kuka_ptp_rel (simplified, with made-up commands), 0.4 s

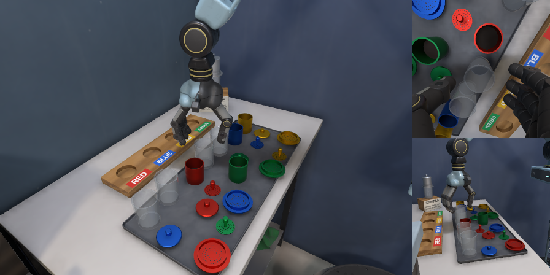R joints -13 38 8 109 -9 33 -3, 656 211 116, 1 0 -100, 87 50 1, 86, tips 0 -56 176, 30 54 178, 0 54 178, -30 54 178. Torso joints 610. Camera 218 680 530, 56 -62 -55, -75 -66 -2

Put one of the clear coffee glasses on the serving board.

PTP_REL {A1 -0.08, A2 1.27, A3 -0.31, A4 0.19, A5 -0.25, A6 -1.44, A7 0.06}
GRIP(77.4)
SET_thumb({thumb_x 0.0, thumb_y 5.4, thumb_z 0.0})
SET_index({index_x 0.0, index_y -6.4, index_z 0.0})
SET_middle({middle_x 0.0, middle_y -6.4, middle_z 0.0})
SET_ring({ring_x 0.0, ring_y -6.4, ring_z 0.0})
